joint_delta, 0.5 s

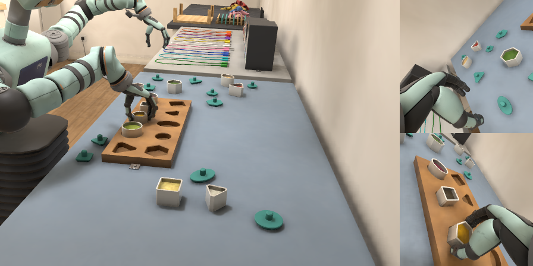R joints 92 74 -53 121 99 -83 66, 546 -140 38, 1 0 -100, 86 50 1, 39, tips 14 13 104, 18 65 105, 4 65 105. L joints 99 114 -57 117 121 -84 59, 504 378 141, 0 0 -100, -100 0 0, 49, tips 13 -9 104, 18 -70 105, 4 -70 105. Torso joints 99. Base. Camera 771 -1134 463, -4 91 -42, 100 7 5

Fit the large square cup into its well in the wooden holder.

R539540519457583468469525t499489500i500513500m500512500 L499499500501498501501501t500500500i500500500m500500500
